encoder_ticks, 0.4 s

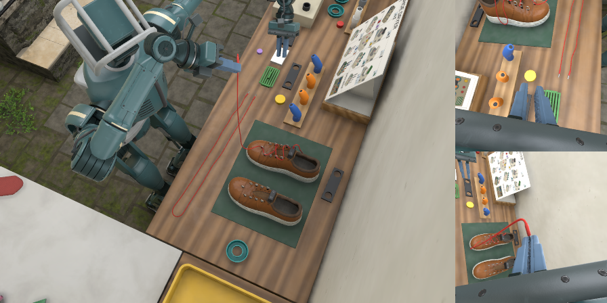R joints 141 26 -82 93 -76 72 -23, 418 19 606, 66 48 -57, 66 -1 75, 2. L joints 105 88 -104 90 -57 76 -96, 424 436 204, 22 -54 -81, -97 0 -26, 13. Torso joints 401. Base. Camera 676 -530 1392, -20 38 -90, 90 43 -2
3653,2346,1112,3111,1178,2865,1787,2,3237,3054,860,3076,1405,2917,950,13,401,0,0,2048

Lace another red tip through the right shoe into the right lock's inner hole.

3638,2291,1114,3068,1168,2839,1799,0,3237,3054,860,3075,1405,2917,949,13,401,0,0,2048
